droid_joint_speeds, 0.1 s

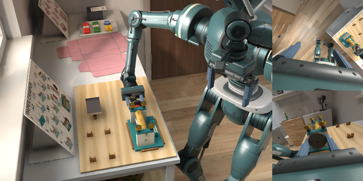R joints 35 80 -100 93 30 62 -164, 316 -305 83, 50 86 -8, 87 -50 0, 53. L joints 138 44 -107 96 -55 104 -129, 405 217 478, 0 0 -100, 0 -100 0, 110. Torso joints 415. Base. Camera 1103 656 1065, -51 -63 -58, -75 66 -4

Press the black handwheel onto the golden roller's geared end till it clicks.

[-0.02, 0.02, 0.00, -0.05, -0.01, 0.07, 0.02, 0.61, 0.00, -0.01, 0.00, 0.00, 0.00, 0.00, 0.01, 0.00, 0.000, 0.000, 0.000, 0.00]
